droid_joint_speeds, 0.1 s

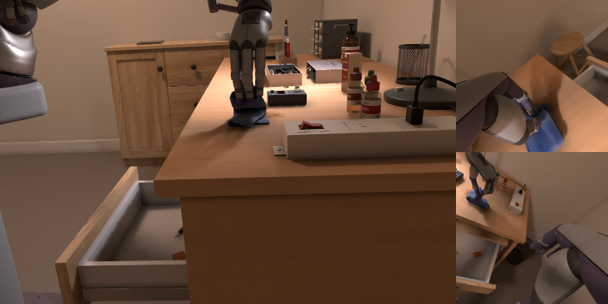R joints -44 37 108 -58 20 55, 477 137 960, 0 0 -100, 80 60 0, 106, tips 16 -12 136, 28 115 137, 5 116 138, -18 116 134. L joints 36 44 60 25 58 -91, 520 534 807, 1 -2 -100, -77 64 -2, 0, tips 18 -50 134, 24 -65 139, 5 -63 137, -12 -59 134. Camera 1140 126 942, -81 48 -32, 52 85 -5

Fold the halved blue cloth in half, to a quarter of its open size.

[0.00, 0.00, -0.01, 0.01, 0.00, -0.01, 0.00, 0.000, 0.000, 0.000, 0.000, 0.000, 0.000, 0.000, 0.000, 0.000, 0.000, 0.000, 0.000, 0.08, -0.06, -0.08, 0.08, 0.18, -0.04, 1.00, 0.000, 0.022, 0.021, 0.000, -0.018, 0.011, 0.000, -0.011, 0.014, 0.000, 0.000, 0.000]
